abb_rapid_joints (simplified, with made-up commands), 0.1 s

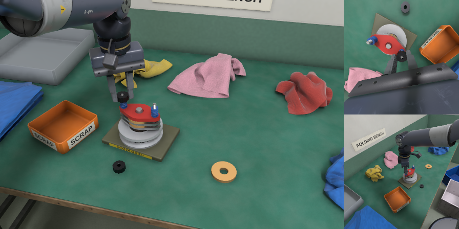R joints 4 38 68 -1 74 -39, 574 -40 128, -1 -1 -100, -57 82 -1, 28. Torso joints 413. Camera 37 -313 559, 74 21 -64, 27 -96 0
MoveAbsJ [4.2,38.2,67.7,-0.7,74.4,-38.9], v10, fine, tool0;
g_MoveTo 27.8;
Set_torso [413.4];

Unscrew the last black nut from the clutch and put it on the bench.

MoveAbsJ [4.0,38.2,67.7,-0.5,74.1,-68.9], v20, fine, tool0;
g_MoveTo 0.0;
